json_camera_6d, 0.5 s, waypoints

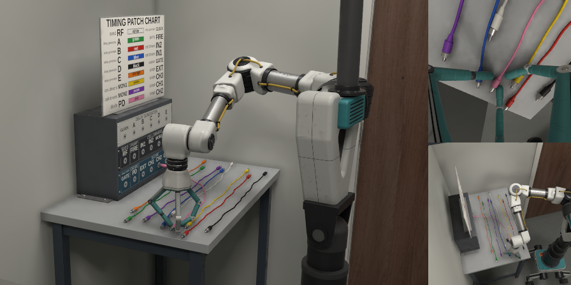R -110 268 1600, -3 97 26, 92 12 -36, 24, tips 0 -19 168, 16 9 167, -16 9 168. Base. Camera 656, 2 -97 -26
{"arm": {"position": [-0.110, 0.268, 1.600], "rotation": [0.384, -0.227, 0.895, 0.923, 0.124, -0.364], "gripper": 0.024, "thumb": [0.000, -0.019, 0.168], "index": [0.016, 0.009, 0.167], "middle": [-0.016, 0.009, 0.168]}, "base": [0.000, 0.000, 0.000]}

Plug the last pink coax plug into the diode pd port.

{"arm": {"position": [-0.110, 0.269, 1.600], "rotation": [0.383, -0.226, 0.895, 0.923, 0.124, -0.364], "gripper": 0.012, "thumb": [0.000, -0.012, 0.168], "index": [0.010, 0.006, 0.168], "middle": [-0.011, 0.006, 0.168]}, "base": [0.000, 0.000, 0.000]}
